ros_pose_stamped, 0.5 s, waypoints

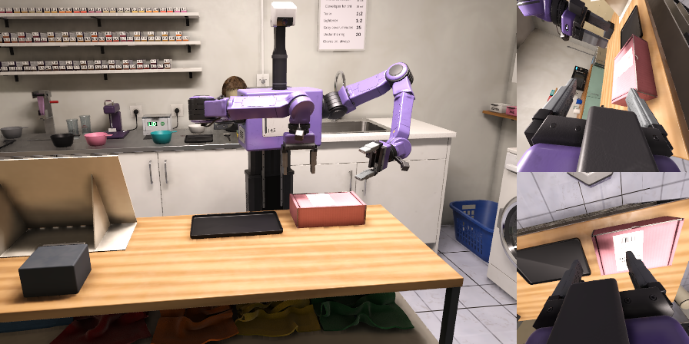R 517 -86 1020, 1 0 -100, 17 99 0, 82. L 511 147 1018, 39 -91 -12, -22 4 -97, 94. Base. Camera 1700 -537 1384, -93 25 -28, 26 97 -1
right_pose: {position: {x: 0.5170, y: -0.0861, z: 1.0195}, orientation: {x: 0.083, y: 0.997, z: 0.001, w: 0.004}}
right_gripper: {position: 0.0816}
left_pose: {position: {x: 0.5107, y: 0.1474, z: 1.0175}, orientation: {x: -0.219, y: 0.716, z: -0.659, w: 0.068}}
left_gripper: {position: 0.0938}
base: {forward: 0.0000, left: 0.0000, turn_left: 0.000}

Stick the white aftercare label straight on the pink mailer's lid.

right_pose: {position: {x: 0.5116, y: -0.1209, z: 1.0402}, orientation: {x: 0.083, y: 0.997, z: -0.001, w: -0.002}}
right_gripper: {position: 0.0939}
left_pose: {position: {x: 0.5107, y: 0.1477, z: 1.0173}, orientation: {x: -0.220, y: 0.716, z: -0.659, w: 0.069}}
